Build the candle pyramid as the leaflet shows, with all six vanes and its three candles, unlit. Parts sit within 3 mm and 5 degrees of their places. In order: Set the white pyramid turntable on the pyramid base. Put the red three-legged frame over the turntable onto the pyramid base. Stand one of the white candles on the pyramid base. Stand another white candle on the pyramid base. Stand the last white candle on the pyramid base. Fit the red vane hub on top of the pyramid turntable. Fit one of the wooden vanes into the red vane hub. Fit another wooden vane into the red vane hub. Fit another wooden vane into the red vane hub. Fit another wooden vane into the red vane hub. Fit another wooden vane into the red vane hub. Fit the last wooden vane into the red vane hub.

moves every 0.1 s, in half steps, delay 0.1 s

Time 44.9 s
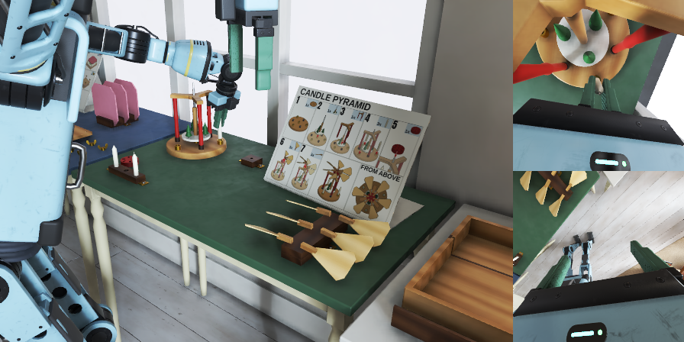C524 R496546427500600500535500406110e457492361 L465637637478596518563500578013e407563604

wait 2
L500502500
L502504498
L502508498
L502510500
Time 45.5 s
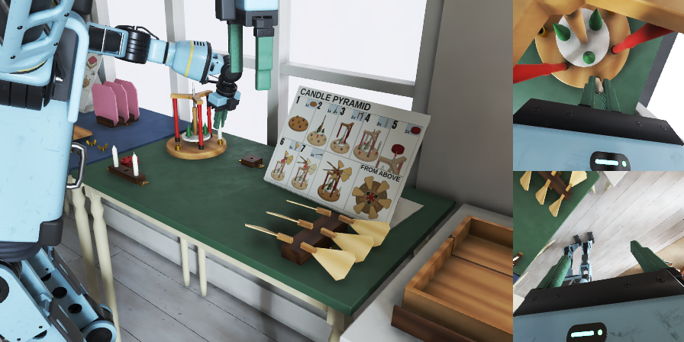C524 R496546427500600500535500406110e457492361 L466638637478596518563500578013e407564604

L500510500
L500510500
L500512500
L502510500
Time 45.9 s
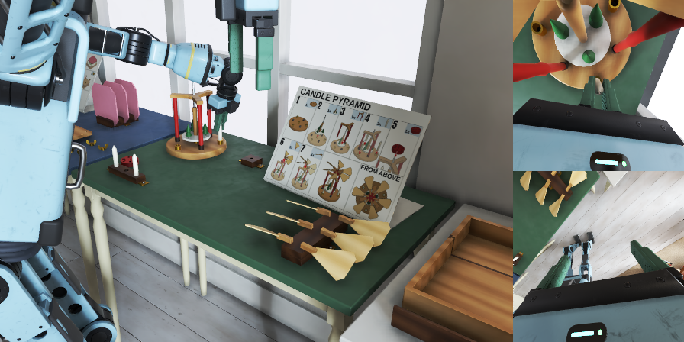C524 R496546427500600500535500406110e457492361 L466640637478596518563500578013e408565603

L500510500
L500510500
L500510500
L500500500
